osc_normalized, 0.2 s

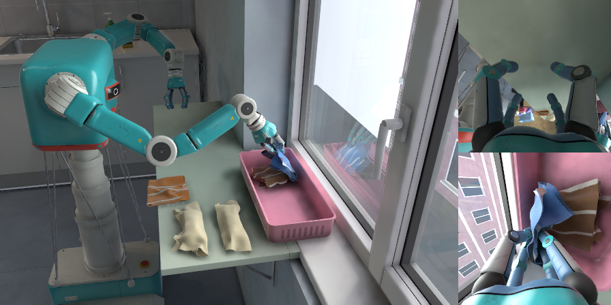R 694 -279 109, 59 3 -81, -61 68 -42, 4, tips 0 -10 125, 7 0 128, 0 8 127, -8 0 127. L 371 246 89, -1 -35 -94, 85 49 -19, 69, tips 0 41 123, 42 0 123, 0 -41 123, -41 0 123. Base. Camera 352 -1494 768, 12 88 -47, 99 -14 -1

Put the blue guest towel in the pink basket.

[-0.018, 0.003, -0.057, 0.004, 0.033, 0.000, 1.00, 0.000, 0.000, 0.000, 0.000, 0.000, 0.000, 0.000, 0.000, 0.000, 0.000, 0.000, 0.000, 0.000, 0.000, 0.000, 0.000, 0.000, 0.000, -0.10, 0.000, 0.000, 0.000, 0.000, 0.000, 0.000, 0.000, 0.000, 0.000, 0.000, 0.000, 0.000, 0.000, 0.000, 0.000]
